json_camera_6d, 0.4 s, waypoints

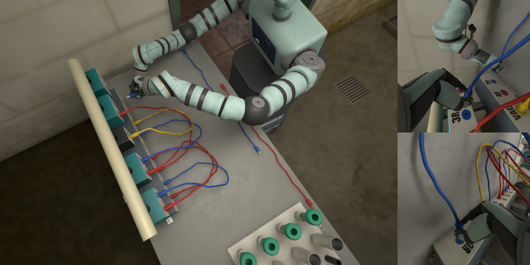R -294 -174 966, -70 30 64, 46 88 9, 4, tips 13 28 103, 13 50 105, 6 38 53. L -250 -145 804, -59 50 63, 50 84 -20, 4, tips 13 -28 104, 13 -50 105, 6 -38 52. Base. Camera 912, -2 -34 -94
{"right": {"position": [-0.294, -0.174, 0.966], "rotation": [0.537, -0.364, 0.761, 0.463, 0.881, 0.094], "gripper": 0.004, "thumb": [0.013, 0.028, 0.103], "index": [0.013, 0.050, 0.105], "middle": [0.006, 0.038, 0.053]}, "left": {"position": [-0.250, -0.145, 0.804], "rotation": [0.634, -0.193, 0.749, 0.498, 0.843, -0.204], "gripper": 0.004, "thumb": [0.013, -0.028, 0.104], "index": [0.013, -0.050, 0.105], "middle": [0.006, -0.038, 0.052]}, "base": [0.000, 0.000, 0.000]}

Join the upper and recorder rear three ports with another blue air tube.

{"right": {"position": [-0.308, -0.159, 0.980], "rotation": [0.537, -0.364, 0.761, 0.464, 0.881, 0.094], "gripper": 0.000, "thumb": [0.014, 0.038, 0.100], "index": [0.015, 0.039, 0.101], "middle": [0.006, 0.038, 0.053]}, "left": {"position": [-0.276, -0.128, 0.812], "rotation": [0.632, -0.193, 0.751, 0.498, 0.843, -0.202], "gripper": 0.000, "thumb": [0.015, -0.047, 0.097], "index": [0.016, -0.031, 0.097], "middle": [0.006, -0.038, 0.052]}, "base": [0.000, 0.000, 0.000]}
